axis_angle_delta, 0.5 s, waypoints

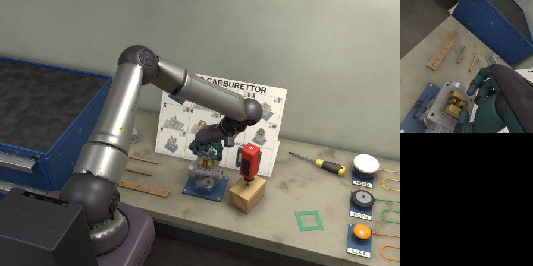R 522 -111 125, 1 4 -100, 1 100 4, 14, tips 17 26 107, 17 67 108, 6 43 74, -10 41 66, -21 39 59. Base. Camera -445 -399 1097, 72 23 -65, 30 -95 0

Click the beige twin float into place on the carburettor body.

position: -0.4 0.0 -0.1; rotation: 0.95 -0.03 0.31 1.9; gripper: 0.3; thumb: 0.1 0.6 -0.3; index: 0.3 -1.3 -0.4; middle: 0.0 0.0 -0.2; ring: 0.0 0.0 -0.2; little: 0.0 0.0 -0.1
base: 0.0 0.0 0.0
